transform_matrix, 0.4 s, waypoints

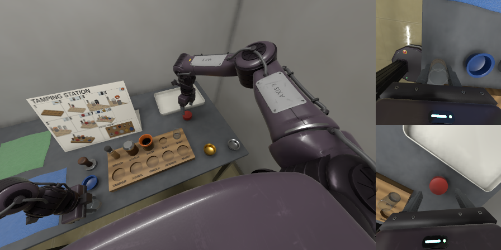R 618 -209 98, 0 0 -100, 61 -79 0, 82. L 298 338 32, 0 0 -100, 100 5 0, 41. Base. Camera 124 -24 657, 54 -21 -81, -36 -93 0
right matrix: 0.789 0.615 -0.001 0.618 0.615 -0.789 0.001 -0.209 0.000 -0.002 -1.000 0.098; gripper: 0.082
left matrix: -0.052 0.999 0.000 0.298 0.999 0.052 -0.002 0.338 -0.002 0.000 -1.000 0.032; gripper: 0.041
base: 0.000 0.000 0.000

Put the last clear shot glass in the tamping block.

left matrix: -0.052 0.999 0.000 0.298 0.999 0.052 -0.002 0.337 -0.002 0.000 -1.000 0.072; gripper: 0.038
